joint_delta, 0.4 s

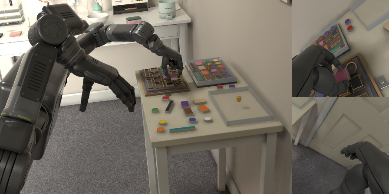R joints 164 75 -78 119 -72 112 -133, 368 -328 263, 0 0 -100, 100 0 0, 96, tips 15 -12 123, 21 106 124, 4 106 125, -13 107 122, -28 104 102. L joints 125 67 -90 115 69 -78 58, 577 304 57, 3 0 -100, -99 -13 -3, 13, tips 15 -27 124, 16 -65 125, 7 -44 66, -9 -41 58, -21 -40 53. Torso joints 73. Base. Camera 478 -1168 684, -1 90 -44, 100 -2 -8

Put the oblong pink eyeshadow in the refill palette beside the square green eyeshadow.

R498501498502498498499500 L501678526506570535309487t501490498i501510497m500500497r499499498l500500499 B500500500
